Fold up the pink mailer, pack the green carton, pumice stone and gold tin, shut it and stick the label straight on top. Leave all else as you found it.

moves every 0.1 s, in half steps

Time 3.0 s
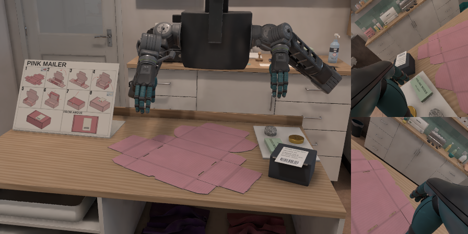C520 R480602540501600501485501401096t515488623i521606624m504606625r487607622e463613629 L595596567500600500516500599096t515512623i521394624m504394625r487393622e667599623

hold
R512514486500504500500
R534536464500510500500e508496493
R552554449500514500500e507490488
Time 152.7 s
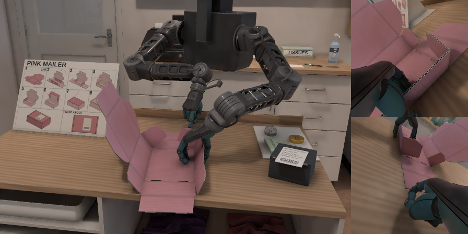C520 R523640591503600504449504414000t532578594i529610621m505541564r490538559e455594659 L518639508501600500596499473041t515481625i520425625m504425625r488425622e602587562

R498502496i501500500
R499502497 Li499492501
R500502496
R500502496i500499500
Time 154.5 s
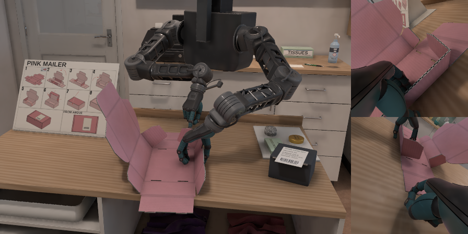C520 R523639589502600505450505414000t532578594i527607622m505541564r490538559e456593658 L518639508501600499596499473040t515481625i521426626m504425625r488425622e602587562

R499496497497500501500
R498494499490500506500i504509497
R500494500490500506500
Ri504511496
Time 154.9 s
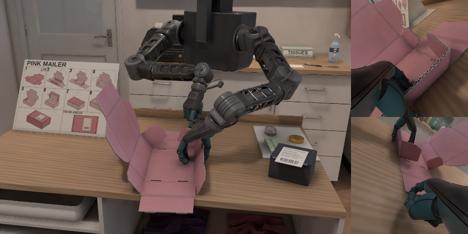C520 R523639589500600501449500414000t532578594i528606623m505541564r490538559e456593658 L518639508501600499596499473041t515481625i521426626m504425625r488425622e602587562

R499498497497500501500i503510496
hold
hold
R498496499486500508500
R499490497473500515500i504511495 L501528505499500493500
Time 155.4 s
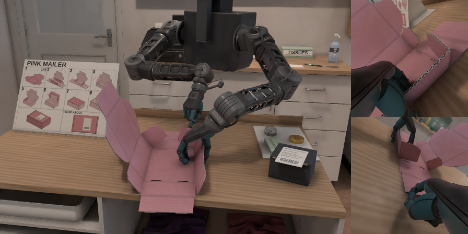C520 R523639588499600499449499414000t532578594i528606623m505541564r490538559e456593658 L518639508501600499596499473041t515481625i521426626m504425625r488425622e602587562

R500482496469498519500 L501528505499500486500m500499501
R496474491472498516500i504512494 L500526504498500478500i499492500
R481464485480490511500i504512494e480468498 L500524504497500468500
R464456482490482506500i504513493 L501522505498500462500
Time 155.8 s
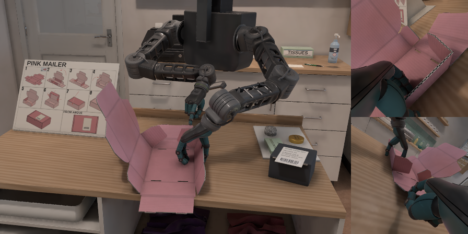C520 R522634586488597478453475416000t532578594i531613620m505541564r490538559e455590657 L517639508510600499596490473041t515481625i521425625m504425625r488425622e598586561

R452446475500476500500i500504498 L501520507498500455500m501499501
R453442473506476497500i497495503 L501520507499498453500
R457438462513476494500 L503520506497498452500i500493501
R456438452517476494500i498494503e469450510 L506520506499500453500
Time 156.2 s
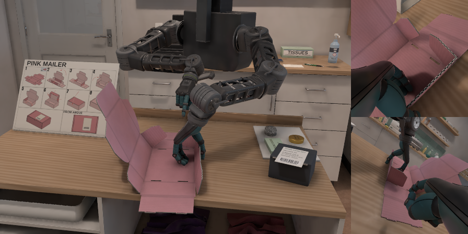C520 R512622580492598480467478408000t532578594i530614620m505541564r490538559e445582661 L516637508535594497590466473041t515481625i520425625m504426625r488425622e586581560

R456444440517476494500i499496502e476450505 L506520506499500453500m500498502
R456452436515476495500 L509520505500500456500
R457466430509476496500 L510520506497498464500i500494502
R460476429505478499500 L515522506498498471500t500499500i501494502
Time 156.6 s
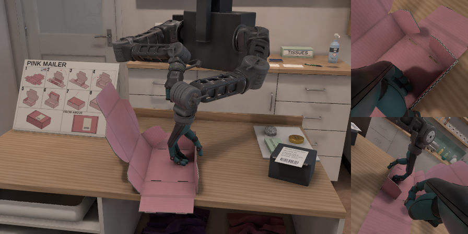C520 R502612566497599489482489402000t532578594i529610621m505541564r490538559e442573661 L515636508556583496579445474041t515482625i520425625m504428625r488425621e571577561

R477488452503486499500 L518522505i501495502m500496502
R494496483501494498500 Lt500498499i501494501m500495501
hold
Lm499495501
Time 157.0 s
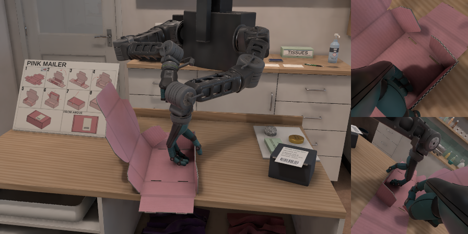C520 R499610560499600491489491401000t532578594i529610621m505541564r490538559e443572660 L515636508560580496577441474039t515480624i521426626m504427625r488425621e568576562

Lm499494502
Li501494500
hold
R505506507
R507506508 Lt500500501m499493502
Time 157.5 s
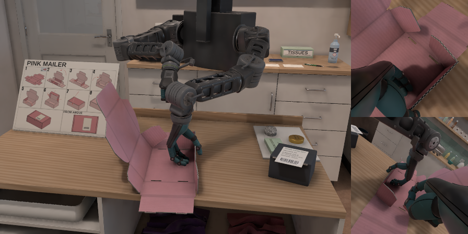C520 R499611560499600491489490401000t532578594i529610621m505541564r490538559e443572660 L515636508560580496577441474039t515480624i521425626m504427625r488425621e569576562

hold
Li502495501
Li502496500
Lm499492502
R506504506
R522518526503508499500 Li500496500
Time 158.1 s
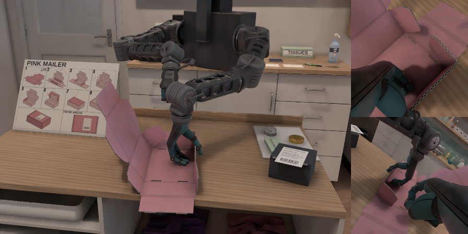C520 R500611561499600491488491401000t532578594i529610621m505541564r490538559e443572660 L515636508560580496577441474041t515481625i522424625m504427625r488425621e569576562

R541536553506520497500e506512497
R555550573509526496500 Li499497500m499491502
R556552576511528497500 Li499497501
R558552577511528497500 Lt500498499i499498501
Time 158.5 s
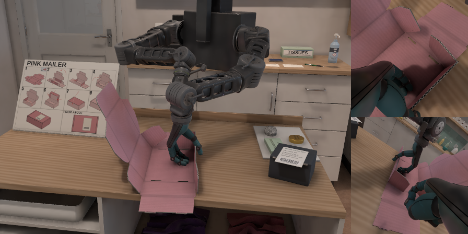C520 R510620575500600497471497404000t532578594i529610621m505541564r490538559e445577659 L515636508560580496577441474041t515481625i521424625m504427625r488425621e569576562

R558550577511528497500
R558550577511528497500e531530486 Lm499491503
R555550573511528497500 Lm499490503
R543550557508522498500 Li500498500
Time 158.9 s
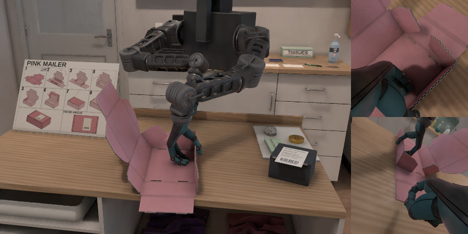C520 R521630589502600503453504412000t532578594i529610622m505541564r490538559e451583657 L515636508560580496577441474039t515480624i521425626m504427625r488425621e569576562

R528546536505514499500
R513530517 Lt500500501i500499500m500490503
R507514508
R502504504 Lm500489503
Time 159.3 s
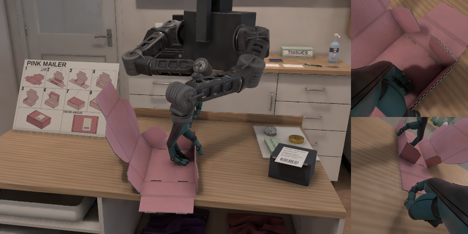C520 R523635592503600504449505414000t532578594i529610622m505541564r490538559e453588657 L515636508560580496577441474040t515481625i521425625m504427625r488425621e569576562

hold
hold
Lt500499499i499500500
Lm499488503
R502498504
hold
hold
R502502504 Li501501500m499487503
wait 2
